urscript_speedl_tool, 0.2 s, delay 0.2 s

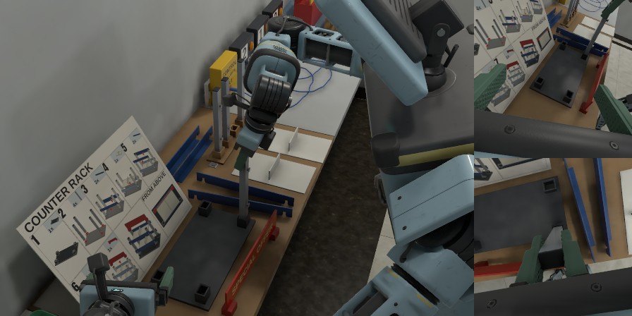R 7 769 956, -29 95 11, 37 0 93, 22. L -183 723 588, 7 40 91, 100 1 -8, 110. Base. Camera 986, 0 62 78, 100 1 0

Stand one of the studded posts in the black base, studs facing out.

speedl(in_tool([-0.001, 0.000, 0.004, 0.00, 0.00, 0.00]), a=5) # right
rq_move(255) # right
speedl(in_tool([0.000, 0.000, 0.000, 0.00, 0.00, 0.00]), a=5) # left
rq_move(0) # left
set_base([0.000, 0.000, 0.00])
